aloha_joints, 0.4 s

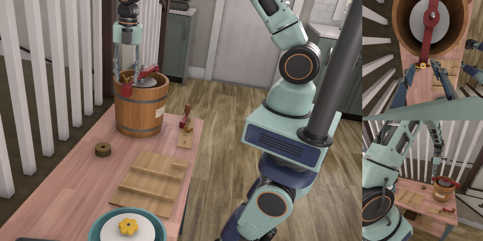R joints -7 39 6 83 -4 58 -113, 585 108 278, 0 0 -100, -79 -61 0, 51. Torso joints 439. Base. Camera -119 916 685, 43 -77 -47, -84 -54 11
[-0.125, 0.675, 0.101, 1.456, -0.074, 1.017, -1.981, 0.37, 0.439, 0.000, 0.000, 0.000]

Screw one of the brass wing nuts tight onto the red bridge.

[-0.006, 0.689, 0.281, 1.458, -0.211, 1.025, -2.638, 0.28, 0.439, 0.000, 0.000, 0.000]
